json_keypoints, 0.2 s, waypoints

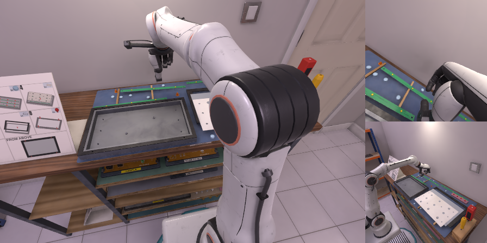R 710 120 144, 7 3 -100, 100 0 7, 13, tips 24 42 155, 25 90 157, 9 62 105, -14 57 94, -30 56 84. Base. Head -11 46. Camera 20 141 538, 68 -14 -72, -20 -98 0
{"arm": {"points": [701.3, 116.7, 263.5, 693.8, 120.2, 142.7, 726.5, 120.1, 145.1], "thumb": [23.8, 42.0, 154.8], "index": [24.5, 90.5, 156.6], "middle": [8.8, 61.6, 105.2], "ring": [-14.1, 57.0, 93.9], "little": [-30.1, 55.5, 84.3]}, "base": [0.0, 0.0, 0.000], "head": [-0.200, 0.801]}

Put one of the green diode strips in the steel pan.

{"arm": {"points": [720.2, 122.3, 258.1, 716.6, 127.5, 137.4, 746.2, 127.3, 140.2], "thumb": [23.8, 43.0, 154.8], "index": [24.5, 89.5, 156.6], "middle": [8.8, 61.6, 106.2], "ring": [-14.2, 57.3, 93.6], "little": [-30.1, 55.6, 85.3]}}
